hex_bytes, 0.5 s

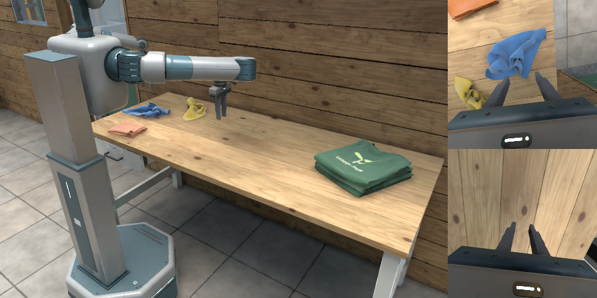R -35 721 1725, 0 100 0, -59 0 -80, 36. L -504 685 2158, 0 100 0, -78 0 63, 71. Base. Camera 1648, -1 47 88, 100 3 0

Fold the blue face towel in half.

800800800800800800B7A87563F80680080080071B88B9C9800
